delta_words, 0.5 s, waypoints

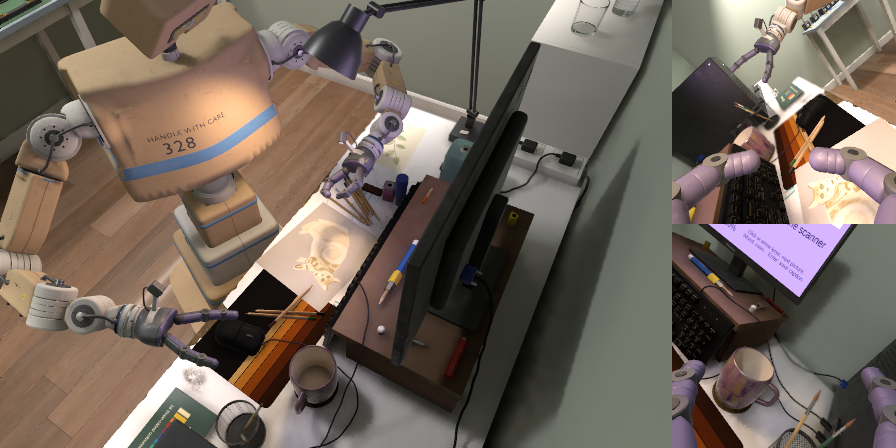R -233 798 355, 98 17 -12, -2 -52 -85, 126, tips 0 -74 146, 0 74 147. L -36 831 711, -58 19 -79, -57 60 57, 35, tips 0 27 130, 0 -25 130. Base. Camera 1020, -2 79 61, 100 3 0

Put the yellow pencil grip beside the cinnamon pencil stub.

R right 0t500500500i500500500 L right 0 open 1t500500500i500500500 B580542450
